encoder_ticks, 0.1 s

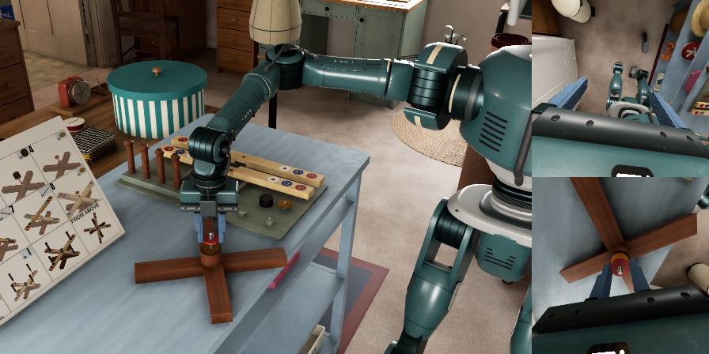R joints 99 69 -114 79 -84 76 -28, 470 -488 938, 0 0 -100, -59 81 0, 31. L joints 152 41 -110 109 140 -98 64, 316 157 1264, 0 0 -100, 0 -100 0, 110. Torso joints 428. Base. Camera 1158 112 1604, -72 -49 -50, -57 82 2
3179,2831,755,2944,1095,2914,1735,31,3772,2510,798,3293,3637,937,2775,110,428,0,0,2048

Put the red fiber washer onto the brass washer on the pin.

3175,2830,755,2943,1095,2910,1735,1,3772,2509,798,3293,3636,937,2775,110,428,0,0,2048
